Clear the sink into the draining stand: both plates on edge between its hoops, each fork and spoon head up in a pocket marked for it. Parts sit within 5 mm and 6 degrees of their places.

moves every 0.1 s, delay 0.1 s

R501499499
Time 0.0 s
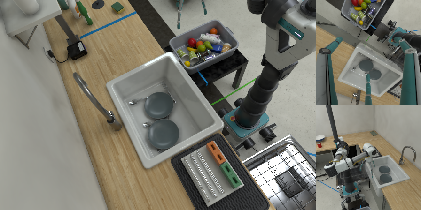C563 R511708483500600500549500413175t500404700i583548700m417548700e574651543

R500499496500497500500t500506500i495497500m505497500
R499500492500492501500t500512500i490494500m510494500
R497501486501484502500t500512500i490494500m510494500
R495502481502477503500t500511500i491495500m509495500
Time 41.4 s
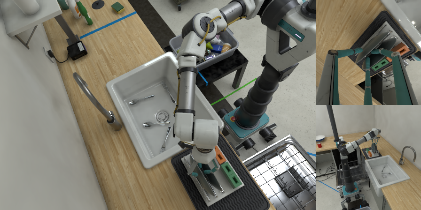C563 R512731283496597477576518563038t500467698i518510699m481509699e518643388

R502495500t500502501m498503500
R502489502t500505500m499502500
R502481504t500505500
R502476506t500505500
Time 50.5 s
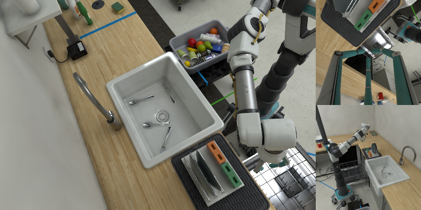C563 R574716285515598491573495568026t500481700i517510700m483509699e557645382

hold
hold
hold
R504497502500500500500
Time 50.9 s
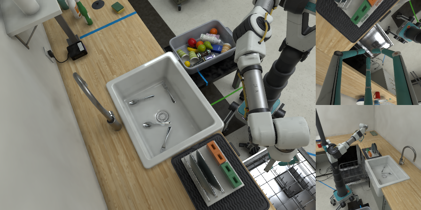C563 R579717286516598492572494570026t500481700i517510700m483509699e561646382

R503498501
hold
hold
hold
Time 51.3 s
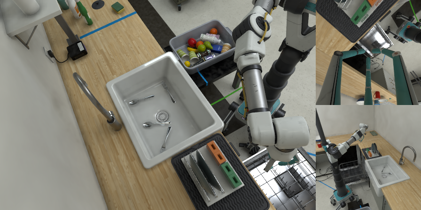C563 R579716286516598492572494570026t500481700i517510700m483509699e561646382

hold
R494497507t500501500i499499500m501500500
R484494514500500501500
R469490524501500502500
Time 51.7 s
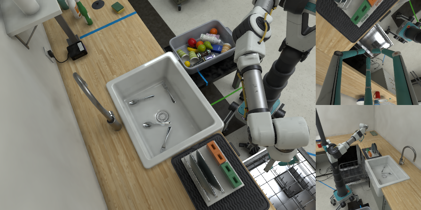C563 R579716286516598492572494570025t500481700i517510700m483509699e561645382

R459486532
R450484539501500502500
R445482543501500502500
R442482545502500503500
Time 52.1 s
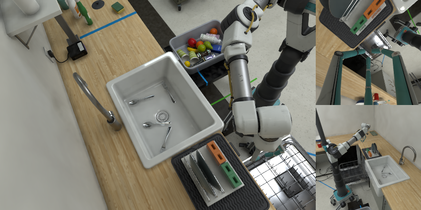C563 R566712295514599492572495570024t500482700i516509700m484509699e550640391

R442481545
R443482545502500503500
R443482545502500503500e475488538
R442482545502500503500e479488534
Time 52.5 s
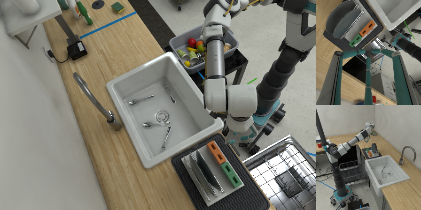C563 R545706311511599493572496569024t500482700i516509700m484509699e537635406

R442481544502500503500
R443481544502500503500
R443481544502500503500
R443482545502500503500
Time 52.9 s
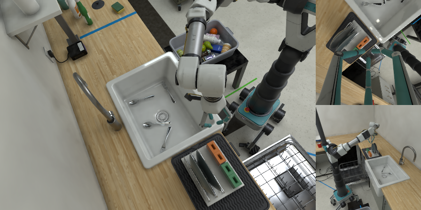C563 R521700328508600495572498569024t500482700i516509700m484509699e528630422

R442482545502500503500
R442482545502500503500
R442481545502500503500
R443481544502500503500
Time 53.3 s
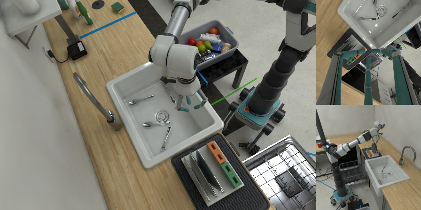C563 R503695342505600497572499569024t500482700i516509700m484509699e525630430

R444481543502500503500
R448483541502500503500
R454485537502500503500
R464488529
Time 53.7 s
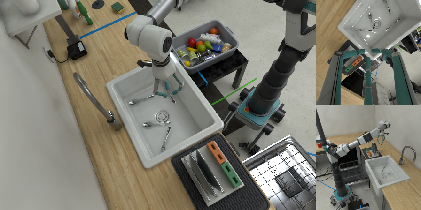C563 R480688358502600499572500569024t500482700i516509700m484509699e522630437

R475491521501500502500
R486494512
hold
hold
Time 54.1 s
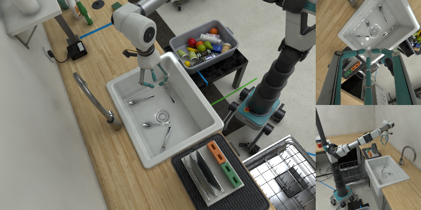C563 R471686365501600499572500569024t500482700i516509700m484509699e522630438

hold
hold
hold
R503499499
hold
